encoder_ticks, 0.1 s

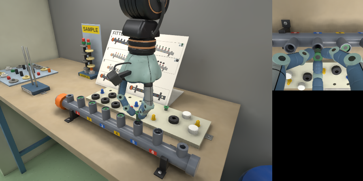R joints 12 19 114 3 42 -74, 414 -88 124, -3 1 -100, 49 87 0, 14, tips 0 -15 147, 14 7 147, -12 7 147. Torso joints 287. Base. Camera 118 -289 353, 73 52 -43, 58 -81 1
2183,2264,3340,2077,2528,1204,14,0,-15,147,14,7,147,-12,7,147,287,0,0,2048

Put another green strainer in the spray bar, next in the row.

2183,2277,3344,2078,2509,1204,0,0,-11,145,9,5,145,-7,4,145,287,0,0,2048
